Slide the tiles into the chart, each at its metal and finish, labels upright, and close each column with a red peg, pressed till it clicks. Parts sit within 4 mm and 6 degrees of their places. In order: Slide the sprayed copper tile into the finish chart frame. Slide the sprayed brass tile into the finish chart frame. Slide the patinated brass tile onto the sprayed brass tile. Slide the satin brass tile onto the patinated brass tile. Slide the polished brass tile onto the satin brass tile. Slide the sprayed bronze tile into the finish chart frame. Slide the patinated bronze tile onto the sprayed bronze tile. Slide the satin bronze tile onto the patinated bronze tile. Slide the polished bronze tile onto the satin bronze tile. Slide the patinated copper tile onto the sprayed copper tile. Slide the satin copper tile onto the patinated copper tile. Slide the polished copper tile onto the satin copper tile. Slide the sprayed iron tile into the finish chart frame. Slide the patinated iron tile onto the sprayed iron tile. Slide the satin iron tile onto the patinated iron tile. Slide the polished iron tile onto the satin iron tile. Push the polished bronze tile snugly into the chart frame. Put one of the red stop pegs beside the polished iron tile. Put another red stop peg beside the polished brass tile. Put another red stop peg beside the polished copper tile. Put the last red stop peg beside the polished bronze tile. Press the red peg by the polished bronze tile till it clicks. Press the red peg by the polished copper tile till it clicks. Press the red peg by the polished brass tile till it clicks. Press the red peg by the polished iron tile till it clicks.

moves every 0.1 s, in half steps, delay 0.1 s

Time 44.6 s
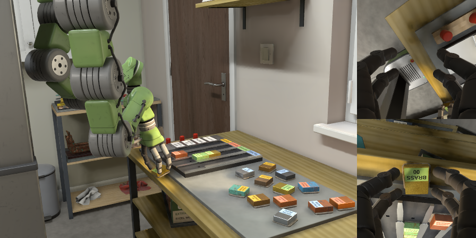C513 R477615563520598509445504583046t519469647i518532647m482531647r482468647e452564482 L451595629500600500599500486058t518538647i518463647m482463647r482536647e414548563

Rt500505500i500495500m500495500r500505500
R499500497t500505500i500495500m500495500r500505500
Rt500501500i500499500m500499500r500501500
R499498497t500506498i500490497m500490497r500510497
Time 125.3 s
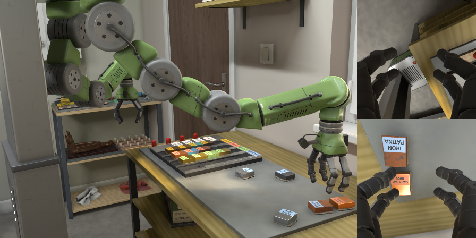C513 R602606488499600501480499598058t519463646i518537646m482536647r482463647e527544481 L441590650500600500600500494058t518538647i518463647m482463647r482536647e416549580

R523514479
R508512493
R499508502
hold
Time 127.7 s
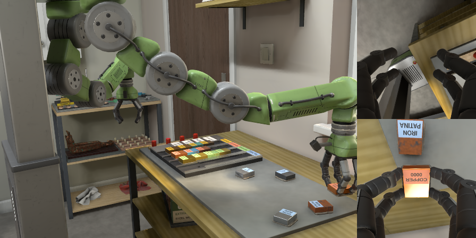C513 R604605486501600500481500598034t519475646i518525646m482525646r482474646e527543481 L441590650500600500600500494058t518538647i518463647m482463647r482536647e416549580

R418494564500496500500
R402500573502496501500
R397498578501494503500
R395500581499494502500
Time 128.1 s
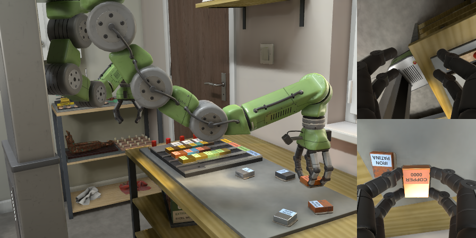C513 R584604502501600500477500597034t519475646i518525646m482525646r482474646e510558487 L441590650500600500600500494058t518538647i518463647m482463647r482536647e416549580

R395500581499494502500
R395502581501494503500
R396502579501494503500
R396502579501494503500
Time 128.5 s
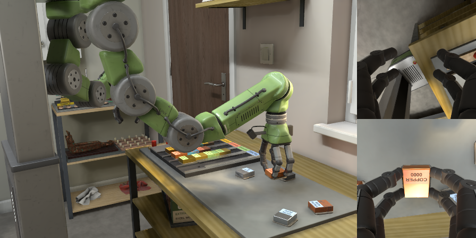C513 R566604516501600500474500597034t519475646i518525646m482525646r482474646e498564490 L441590650500600500600500494058t518538647i518463647m482463647r482536647e416549580

R396500579501494503500
R395500581501494503500
R396500579499494502500
R396502579499494502500
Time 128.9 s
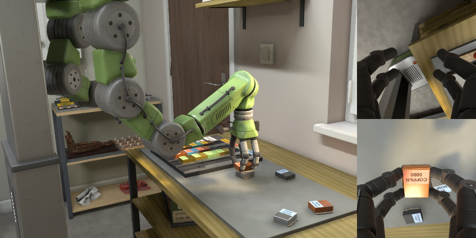C513 R545604533501600500470500595034t519475646i518525646m482525646r482474646e485567493 L441590650500600500600500494058t518538647i518463647m482463647r482536647e416549580

R396502579501494503500
R394500578501494503500
R394500578502494501500
R396500579502494501500
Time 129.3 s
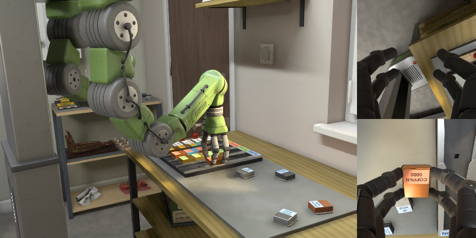C513 R523604550501600499466501594034t519475646i518525646m482525646r482474646e476569495 L441591650500600500600500494058t518538647i518463647m482463647r482536647e416549580

R396500579501492503500
R397500578501494503500
R397500578502494501500
R397498578502494501500
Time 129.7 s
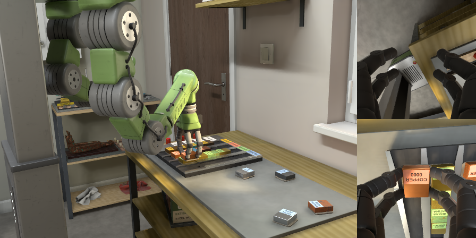C513 R502604566501600499462501593034t519475646i518525646m482525646r482474646e471569501 L441591650500600500600500494058t518538647i518463647m482463647r482536647e416549580

R402500573502494501500
R418502562
R435506546501496503500
R461514529
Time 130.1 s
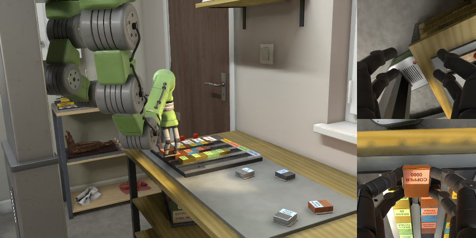C513 R484604581501600500459501591034t519475646i518525646m482525646r482474646e467569510 L441591651500600500600500494058t518538647i518463647m482463647r482536647e416549580

R482522513502498501500
R495516502
R498506499
hold
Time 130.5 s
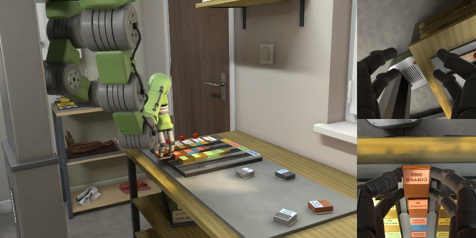C513 R480608584500600500458500591034t519475646i518525646m482525646r482474646e465569512 L441591650500600500600500494058t518538647i518463647m482463647r482536647e416549580

hold
R499498497
hold
R499500497
R501506498500498500500
R502512501
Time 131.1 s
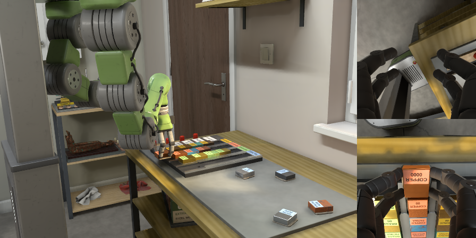C513 R480608584500600500458500591034t519475646i518525646m482525646r482474646e465569512 L441591651500600500600500494058t518538647i518463647m482463647r482536647e416549580

R503514502500498500500
R508514502
R519508506
R529502509
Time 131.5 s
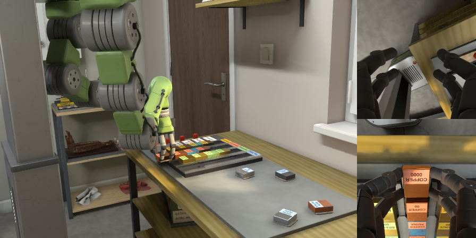C513 R481611585500600500456500590034t519475646i518525646m482525646r482474646e466570512 L441591651500600500600500494058t518538647i518463647m482463647r482536647e416549580

R536498513
R541498516
R542498519
R539498517
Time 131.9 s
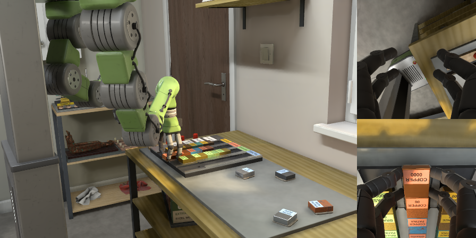C513 R489612588500600500456500590034t519475646i518525646m482525646r482474646e470567517 L441591650500600500600500494058t518538647i518463647m482463647r482536647e416549580

R528498511
R518498505
hold
hold
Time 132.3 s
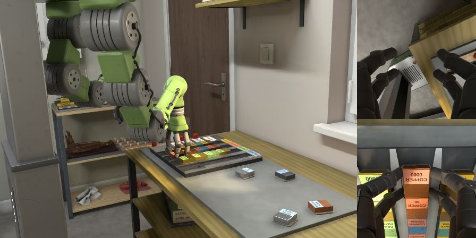C513 R495612591500600500456500590034t519475646i518525646m482525646r482474646e472565519 L441591651500600500600500494058t518538647i518463647m482463647r482536647e416549580

R499498497
hold
Rt500513496i500482494m500481494r500519494
R503498499t500504499i500494499m500494499r500506499
R506498501t500499500i500501500m500501500r500499500
Rt500499500i500501500m500501500r500499500
